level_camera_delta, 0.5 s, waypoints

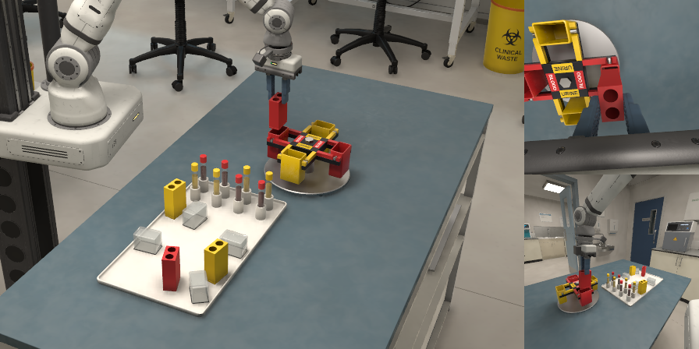R 67 883 1805, 3 100 7, -88 0 47, 28. Base. Camera 1093, 2 53 85, 100 -3 0

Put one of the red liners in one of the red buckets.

R503504502500500500472 B500500500
